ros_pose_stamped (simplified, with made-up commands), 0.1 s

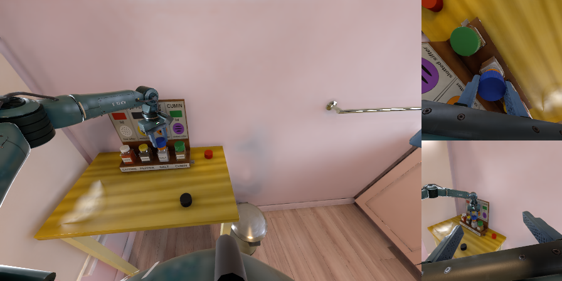R 300 -256 1368, 67 74 -7, 72 -63 28, 110. L 581 280 1051, 0 0 -100, -81 58 0, 43. Base. Camera 115 8 1444, 78 8 -62, 10 -100 0
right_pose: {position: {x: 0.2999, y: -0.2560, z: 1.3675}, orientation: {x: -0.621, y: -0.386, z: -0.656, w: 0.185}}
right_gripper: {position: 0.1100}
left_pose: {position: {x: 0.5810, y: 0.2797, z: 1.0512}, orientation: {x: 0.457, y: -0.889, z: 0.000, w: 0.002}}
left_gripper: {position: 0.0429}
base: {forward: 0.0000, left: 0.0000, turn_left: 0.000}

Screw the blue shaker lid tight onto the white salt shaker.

right_pose: {position: {x: 0.2998, y: -0.2560, z: 1.3675}, orientation: {x: -0.621, y: -0.386, z: -0.656, w: 0.185}}
left_pose: {position: {x: 0.5799, y: 0.2789, z: 1.0480}, orientation: {x: 0.457, y: -0.890, z: 0.000, w: 0.002}}
left_gripper: {position: 0.0329}
base: {forward: -0.0001, left: 0.0001, turn_left: 0.000}
